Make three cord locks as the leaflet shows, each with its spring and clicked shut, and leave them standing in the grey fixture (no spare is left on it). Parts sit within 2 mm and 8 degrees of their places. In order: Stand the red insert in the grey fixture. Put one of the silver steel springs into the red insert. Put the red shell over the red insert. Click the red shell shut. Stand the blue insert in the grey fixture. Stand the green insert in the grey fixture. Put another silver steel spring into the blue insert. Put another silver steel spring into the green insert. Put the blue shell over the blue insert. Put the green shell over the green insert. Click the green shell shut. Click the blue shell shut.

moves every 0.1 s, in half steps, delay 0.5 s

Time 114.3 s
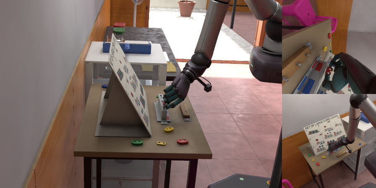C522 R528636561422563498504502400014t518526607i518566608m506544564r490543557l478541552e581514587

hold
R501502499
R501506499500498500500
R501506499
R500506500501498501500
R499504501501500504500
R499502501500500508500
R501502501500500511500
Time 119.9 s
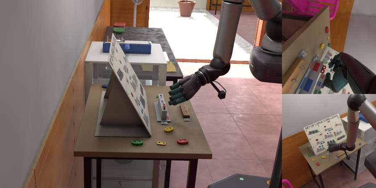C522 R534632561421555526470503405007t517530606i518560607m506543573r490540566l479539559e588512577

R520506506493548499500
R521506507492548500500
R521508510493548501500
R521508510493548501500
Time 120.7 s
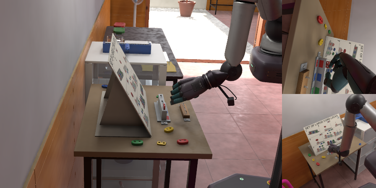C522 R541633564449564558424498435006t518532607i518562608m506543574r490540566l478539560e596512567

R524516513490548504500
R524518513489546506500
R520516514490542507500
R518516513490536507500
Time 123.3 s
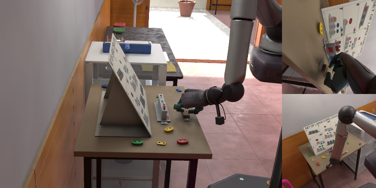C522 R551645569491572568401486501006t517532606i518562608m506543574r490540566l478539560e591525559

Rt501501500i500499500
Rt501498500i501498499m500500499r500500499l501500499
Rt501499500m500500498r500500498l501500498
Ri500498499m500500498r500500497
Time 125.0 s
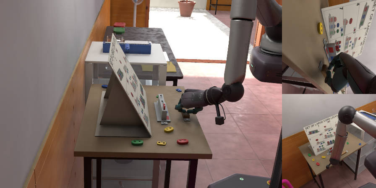C522 R551646569491572568401486501000t517537606i519554607m506543570r490540563l479540557e590525560

R494474497492498500500i500499499m500500501
R479464490483498500500l500499501
R460454483475500500500m500500502
R438448478467502501500r500499501
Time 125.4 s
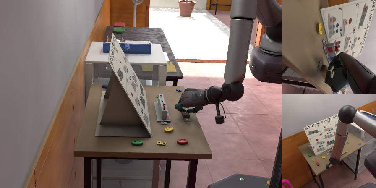C522 R551644569491572568401486501000t517537606i519554608m506543570r490541562l479540557e591524560

R421444478463502500500t501500500
R415452480462500499500
R421464489465500499500r500500501l500500501
R438482494470500499500m500500501
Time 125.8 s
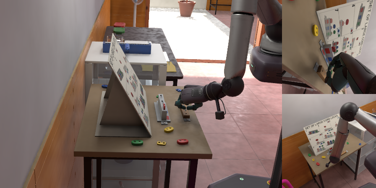C522 R549640568490576564401486501000t517537606i519554608m507543571r490541563l479539557e592518565

R456498499476500499500
R475506500484498499500
R487508501
R496506501
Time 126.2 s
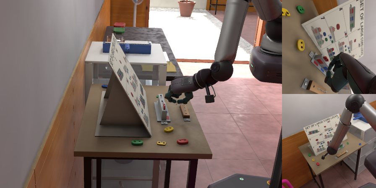C522 R537633564491587548401488505000t518536606i519554608m507543572r490540564l478539558e591510575

Rt499500500
R501502501
hold
hold
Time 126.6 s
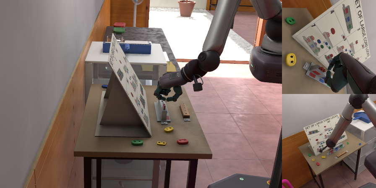C522 R530632563492593537401489506000t518536606i519554608m507543573r490540565l478539559e589510579

hold
R503502503
R503504503
R503506503499500501500
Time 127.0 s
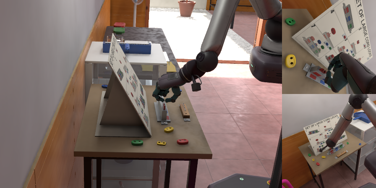C522 R529633563492593536401489506000t517536606i519553608m507543573r490540565l478539559e588510579

hold
R503502503
R501502504t501501500
hold
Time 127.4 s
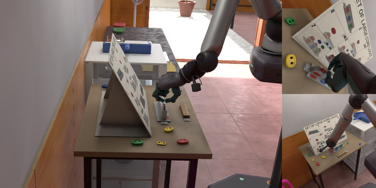C522 R529634563492593536401489506000t517536606i519553608m507543573r490540565l478539559e588510579

R503500506503500500500
R503500503514500500500
R503498500527500501500
R501500496538500501500
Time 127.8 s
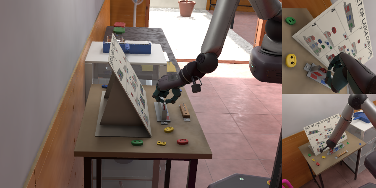C522 R529635563492593536401489506000t517536606i519553608m507543573r490540565l478539559e588511579

R501500493545500503500
R504500493547500501500
R504500493544500501500
R504500496531500503500
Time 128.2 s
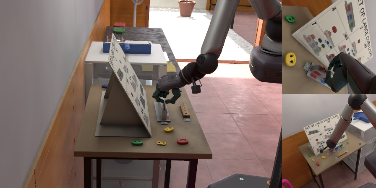C522 R529635564492591541401489505000t518536607i519553608m507543573r490540565l478539559e587512577

R501502499
R501502501507500501500
R501504501
hold
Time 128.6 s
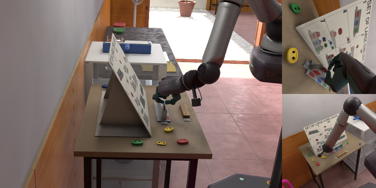C522 R529635563491578562401487502000t518536607i519553608m507543573r490540565l478539559e587519569

Ri500500501
Ri500500501
Rt500499500i500501500
Rt500496500i500503499
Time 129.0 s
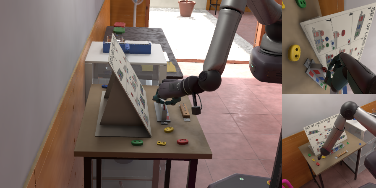C522 R529635563490572568401486501000t518536607i519553608m507543573r490540565l478539559e587522566

Rt500494501i499505499
Rt500496500i499507500m500500501
Rt500499500r500500501l500500501
hold
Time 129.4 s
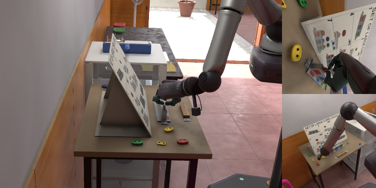C522 R529635563490572568401486501000t518536607i519554609m507543573r490540565l478539559e587523566

Rl501500501
hold
hold
R503494503t499489501i499512500
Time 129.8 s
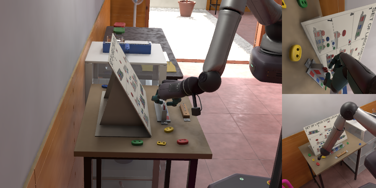C522 R529635563490572568401486501006t518531607i518561608m507543573r490540565l478539559e587523566

R503490503t497485501i498516500
R503484503t498487500
R503480500
R504478490499502496500
R508478475497502492500
R514486446493498487500
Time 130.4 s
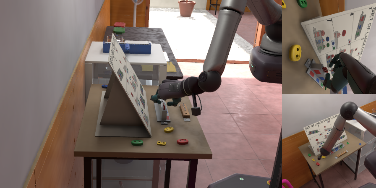C522 R529635563490572568401486501020t516522608i517572608m507543574r490540566l479539560e587522566

R521496422489494483500
R528510404483488483500
R531518395477484486500e506508486
R532524394475480489500e508508483
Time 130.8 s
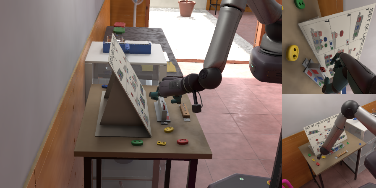C522 R530632562492573568401488502029t516516607i516578608m507543574r490540566l479539560e588520567

R535526394472478492500e510508482
R537530392472476492500e507512479
R537532395473476493500
R534534407477476494500
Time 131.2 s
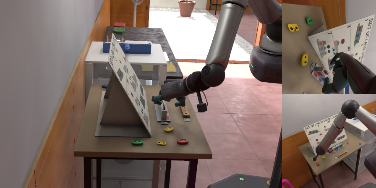C522 R533633547496578562400497497029t516516607i516578608m507543574r490540566l479539560e588520566

R530534419480480497500
R522530441487486499500
R515526459492490500500
R511520477
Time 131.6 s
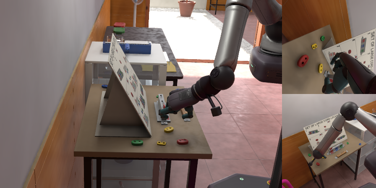C522 R538638529493587549401500485029t516516607i516578608m507543574r490540566l479539560e589522563

R506512489497496500500
hold
R501502501
hold
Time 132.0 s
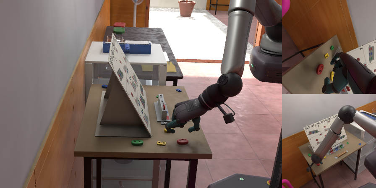C522 R542644518490591541403500475029t516516607i516578608m507543574r490540566l479539560e590526560

hold
R501508501500504500500
R501518501
R501526501499506501500
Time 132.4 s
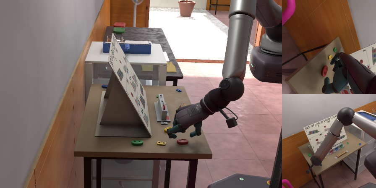C522 R543645516489591539404500474029t516516607i516578608m507543574r490540566l479539560e590527559

R503526503
R503520503
R503512500
R503506500500500500500
hold
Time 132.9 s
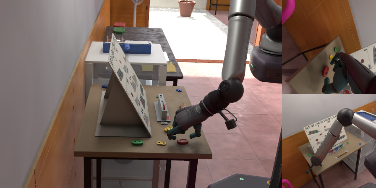C522 R543648516490591540403500476029t516516607i516578608m507543574r490540566l479539560e589529558

Ri500501500
Rt501503500i501495500
Rt501504499
Rt502506499
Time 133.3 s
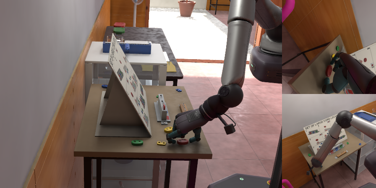C522 R543651516490591539403499477029t515516607i516578608m507543574r490540566l479539560e589531557

Ri500495500
Ri501495500
Rt499498500i500499500
Rt499500500i500498500l500500499
Rt500503499i501496499m500500497r500500497l500500498
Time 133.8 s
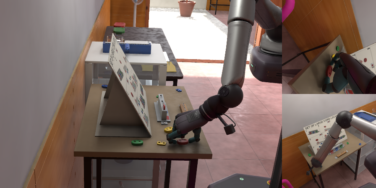C522 R543651516490591539403499477024t516520606i516574607m507543574r490540566l479539560e589531557

Rt501505499i501495499l501500497
Rm500500497r500500497
Rt501506499i501494499m500500497r500500497l501500497
Rm500500497
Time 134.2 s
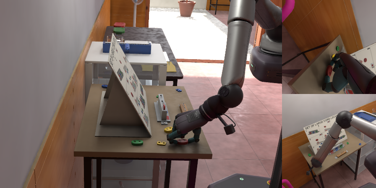C522 R543651516490591539403499477023t516520606i517572607m507543574r490540566l479539560e589531557

Rm500500497r500500497l500500498
Ri501493499m500500497r500500497l500500498
Rm500500497l500500498
R503500503m500500497r499501498l500501498
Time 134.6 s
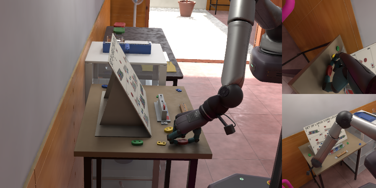C522 R543651516490591539403499477021t517522606i517571607m507543570r491540562l480539556e589532557

R503496503
R503492503t500506498m500501498r499501499l500501499
R503484503
R501478501t500504499i500496499m500502499r500501499l500501499
